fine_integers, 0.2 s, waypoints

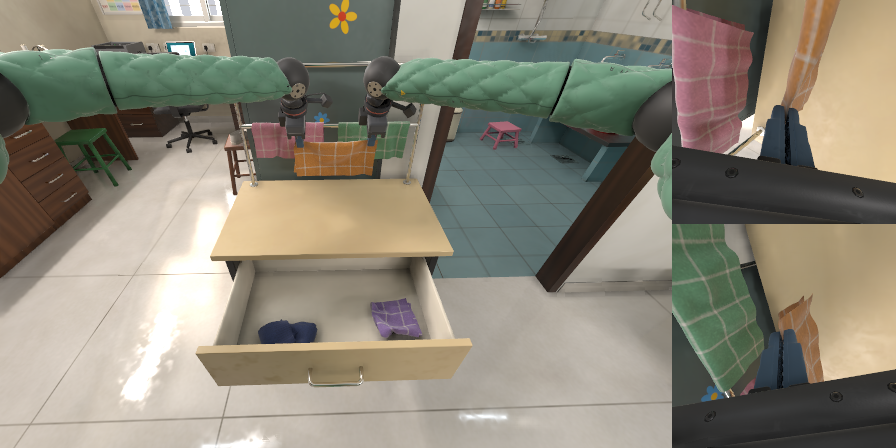R 942 -104 1031, 44 1 -90, -90 -2 -44, 2. L 935 109 1030, 44 1 -90, -90 -3 -44, 2. Base. Head 0 39. Camera 151 0 1361, 77 0 -64, 0 -100 0
94239,-10440,103089,-19927,19430,-4457,207,93538,10857,102973,-19987,19377,-4432,211,0,0,0,16,6804

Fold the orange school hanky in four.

94050,-11194,99990,-19943,19430,-4465,0,93416,10209,99910,-19982,19385,-4453,121,-8,6,0,15,6799
